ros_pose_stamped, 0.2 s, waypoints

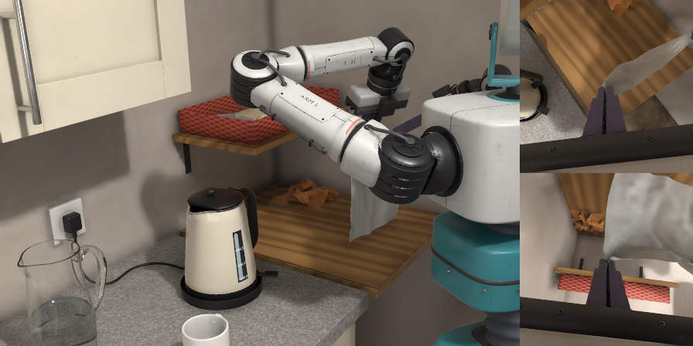R 511 -51 274, 70 48 -53, -57 82 0, 2. L 409 112 276, 40 5 -91, 11 -99 0, 2. Base. Camera -734 742 672, 90 -30 -33, -33 -94 -4
right_pose: {position: {x: 0.5109, y: -0.0515, z: 0.2744}, orientation: {x: -0.260, y: 0.836, z: 0.143, w: 0.461}}
right_gripper: {position: 0.0019}
left_pose: {position: {x: 0.4091, y: 0.1123, z: 0.2757}, orientation: {x: -0.977, y: -0.056, z: -0.207, w: 0.011}}
left_gripper: {position: 0.0021}
base: {forward: 0.0000, left: 0.0000, turn_left: 0.000}

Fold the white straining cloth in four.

right_pose: {position: {x: 0.5110, y: -0.0515, z: 0.2745}, orientation: {x: -0.260, y: 0.836, z: 0.143, w: 0.461}}
right_gripper: {position: 0.0043}
left_pose: {position: {x: 0.4091, y: 0.1123, z: 0.2758}, orientation: {x: -0.977, y: -0.056, z: -0.207, w: 0.011}}
left_gripper: {position: 0.0044}
base: {forward: 0.0002, left: 0.0001, turn_left: 0.000}
